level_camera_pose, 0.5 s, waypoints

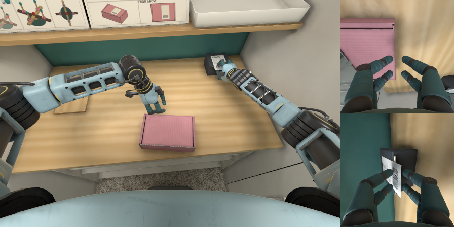R 277 570 615, -8 50 86, 4 87 -50, 17, tips 19 -16 131, 19 17 132, -19 18 131, -19 -18 131. L -45 529 340, 31 95 1, 6 -3 100, 17, tips 19 17 130, 19 -17 130, -19 -17 130, -19 17 130. Base. Head 0 60. Camera 647, 0 86 50, 100 0 0
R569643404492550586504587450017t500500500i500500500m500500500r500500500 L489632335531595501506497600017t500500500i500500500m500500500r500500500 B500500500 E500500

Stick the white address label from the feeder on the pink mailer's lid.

R569642404492550586504587450000t500511500i500489500m500489500r500511500 L489632335531595501505497600008t500495500i500507499m500506499r500493499
